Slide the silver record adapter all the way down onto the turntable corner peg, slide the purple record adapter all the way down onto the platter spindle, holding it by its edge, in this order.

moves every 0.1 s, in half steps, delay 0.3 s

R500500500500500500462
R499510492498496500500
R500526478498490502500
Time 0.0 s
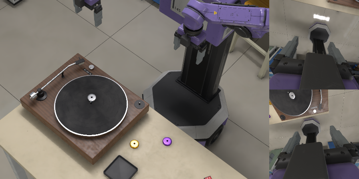C553 R459795551500600500426500567094e473774627 L553812521500600500426500567094e637765520

R501548460495484503500
R502568443495480503500
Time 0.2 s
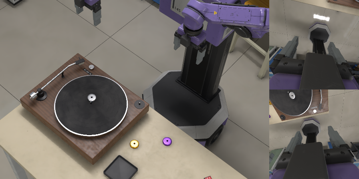C553 R459795551500600500426500567068e473774627 L553812521500600500426500567094e637765521

R502586431493478503500
R502598421493478503500
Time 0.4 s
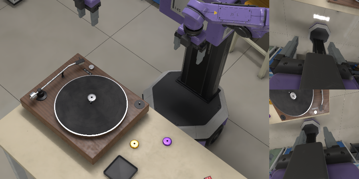C553 R459797549500600499423500564056e472776626 L553812521500600500426500567094e637765520

R503604417491478504500
R503606415491478504500
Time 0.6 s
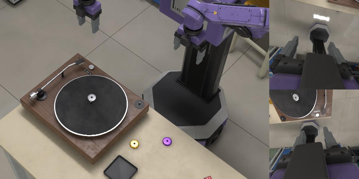C553 R459804544499600498419500559056e471779623 L553812521500600500426500567094e637765521

R503608417491478504500
R502608419491476503500
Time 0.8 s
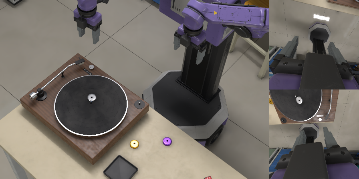C553 R459812537498600496416501554056e470783619 L553812521500600500426500567094e637765521

R502610421491476503500
R502612421491476504500
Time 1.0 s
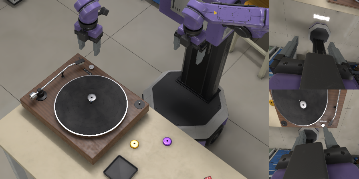C553 R460822530497600493412501548056e470789615 L553812521500600500426500567094e637765521

R503610427491478504500
R503602438491478504500
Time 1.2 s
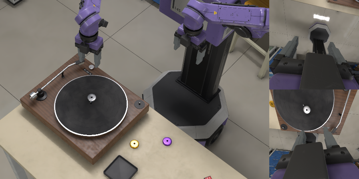C553 R460831523497600491409501541056e471794610 L553812521500600500426500567094e637765521

R502586454491478504500
R500568467493480505500
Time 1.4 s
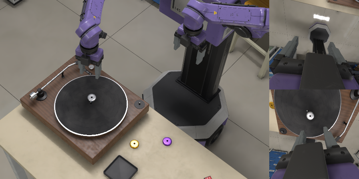C553 R460841516497599489406501535056e473799605 L553812521500600500426500567094e637765521

R499546482495486503500
R499524492498492502500
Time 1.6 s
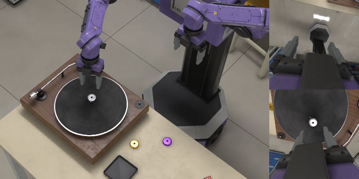C553 R460850510497599486404501529056e475805601 L553812521500600500426500567094e637765521

hold
hold
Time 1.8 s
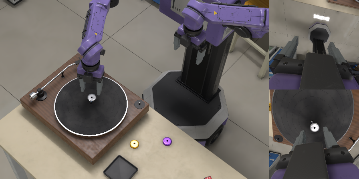C553 R460856508497599484403500523056e476808599 L553812521500600500426500567094e637765521

hold
R498512500
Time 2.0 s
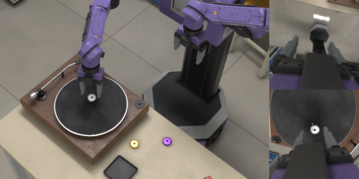C553 R460858507497599484402500521056e476810599 L553812521500600500426500567094e637765521

R498526500
R498538500
R498538500
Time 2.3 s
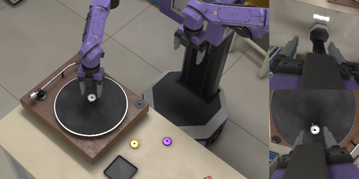C553 R460858507497599483402500520056e476810599 L553812521500600500426500567094e637765521

R500532500
R500522500
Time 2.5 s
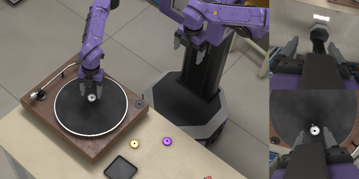C553 R460860507497599484402500520056e476811599 L553812521500600500426500567094e637765521

R500512500
hold
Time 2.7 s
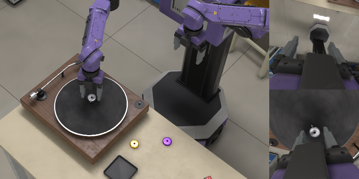C553 R460864507497599484402500521056e476813599 L553812521500600500426500567094e637765521

hold
R500500500498500500472
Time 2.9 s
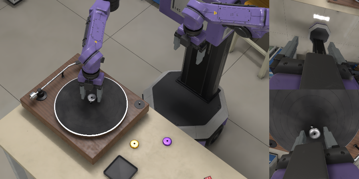C553 R460866507497599483402500521056e476814599 L553812521500600500426500567094e637765521

hold
hold
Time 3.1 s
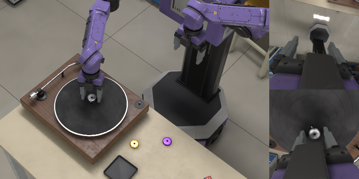C553 R460866507497599483402500521056e476814599 L553812521500600500426500567094e637765521

R502500500
hold
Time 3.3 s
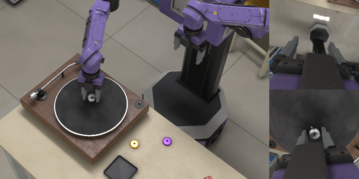C553 R460866507497598483402500521037e475814599 L553812521500600500426500567094e637765521

hold
hold
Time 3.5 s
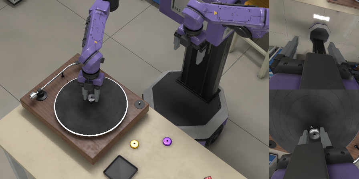C553 R460866507497598483402500521037e475815599 L553812521500600500426500567094e637765521

R500486500
R502472500
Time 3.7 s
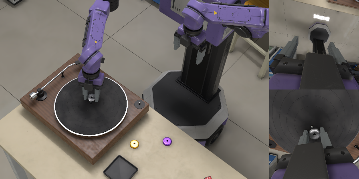C553 R460866507497598483402500521037e475815600 L553812521500600500426500567094e637765521

R512460500500498500500
R529456499502496500500
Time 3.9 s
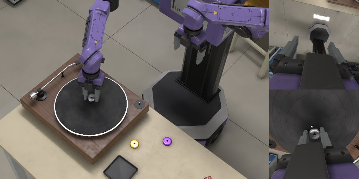C553 R460866507497598483402500521037e475815600 L553812521500600500426500567094e637765521

R558460496502490500500
R587470493500484500500
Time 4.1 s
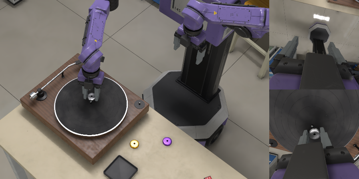C553 R460863507497598483402500521037e475814600 L553812521500600500426500567094e637765521

R611482492500478500500
R626494490500476500500
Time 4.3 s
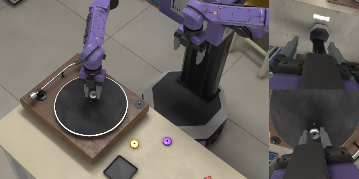C553 R463860507497598483402500519037e475812600 L553812521500600500426500567094e637765521

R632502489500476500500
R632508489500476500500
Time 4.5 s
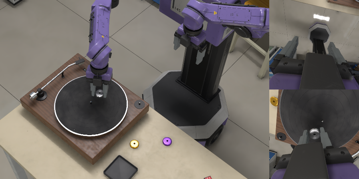C553 R471857506497598483401500514037e476810599 L553812521500600500426500567094e637765520

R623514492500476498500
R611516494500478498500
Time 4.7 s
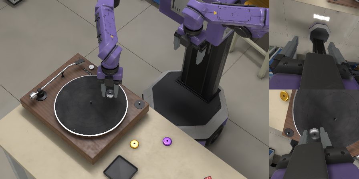C553 R482857505498598483400500507037e476809599 L553812521500600500426500567094e636765521

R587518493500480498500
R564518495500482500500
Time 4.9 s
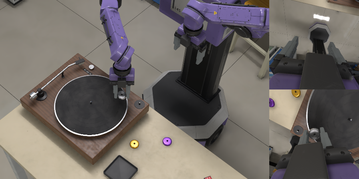C553 R494857504499598483400499499037e478810597 L553812521500600500426500567094e636765521

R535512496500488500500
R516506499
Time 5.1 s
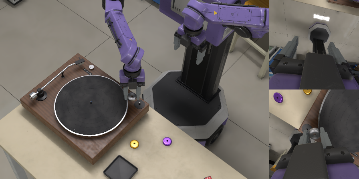C553 R503859504501599483400500493037e481810595 L553812521500600500426500567094e636765521

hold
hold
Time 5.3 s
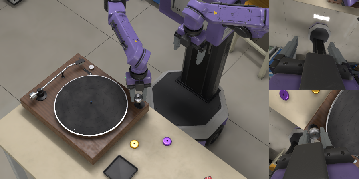C553 R508861503502599483401500487037e483811593 L553812521500600500426500567094e636765521

R499504506484500497500
R498508510472500495500
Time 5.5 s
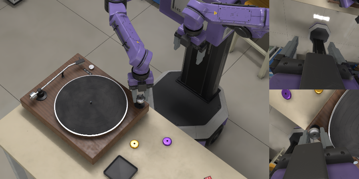C553 R510861503502599483401500486037e484811592 L553812521500600500426500567094e636765521

R498514512474500495500
R497518508
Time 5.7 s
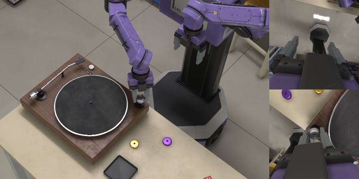C553 R510861503502598483401500486037e483811592 L553812521500600500426500567094e636765521

R500524502
R500526498
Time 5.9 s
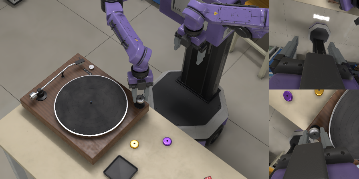C553 R509862504504596473401500486037e479814596 L553812521500600500426500567094e637765520

R502524498500500500500
R500520500
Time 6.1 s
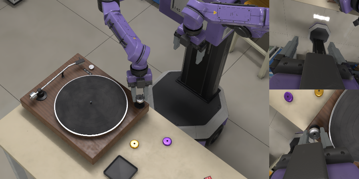C553 R509864505504595470401500486037e476816599 L553812521500600500426500567094e637765520

R500516502
R498516502
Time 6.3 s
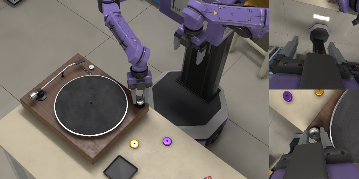C553 R509866504504595470401500486037e476817599 L553812521500600500426500567094e637765521

R500516500
R500516500
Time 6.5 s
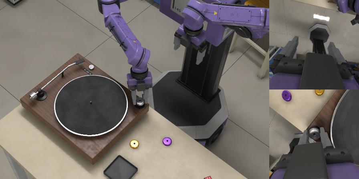C553 R509868504504595470401500486037e476818599 L553812521500600500426500567094e637765521

R500514502e502516498
R500510502
